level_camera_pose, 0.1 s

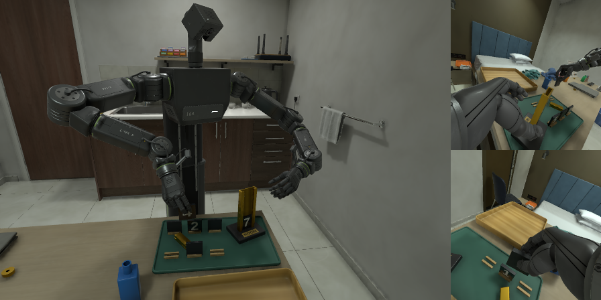R -109 423 634, 34 94 7, 22 -1 -98, 4, tips 13 31 104, 20 47 105, 6 47 105, -8 34 48, -18 34 43. L 180 416 777, -85 52 6, 12 9 99, 60, tips 13 -3 104, 18 -75 106, 3 -75 105, -10 -76 102, -24 -78 91. Base. Camera 598, 1 34 94, 100 -2 0
R473606409534594507522499402004t500500500i500500500m500500500r500500500l500500500 L545604444415552506512509599060t500500500i500500500m500500500r500500500l500500500 B500500500

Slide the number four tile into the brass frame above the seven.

R488593416533594511532500405000t501512495i499494498m499493497r500501500l500501499 L541607443415552506512509599060
